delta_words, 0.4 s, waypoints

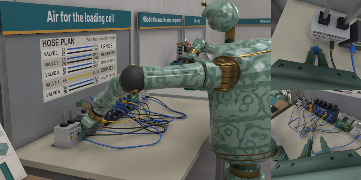R 251 265 1910, -65 64 -40, -52 0 85, 28. L -234 478 1348, -53 82 23, 40 0 92, 14. Base. Camera 532, 0 20 98, 100 0 0

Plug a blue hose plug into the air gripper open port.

R right 0 L left 5 down 1 away 2 tipaway 0 close 7 B500500500
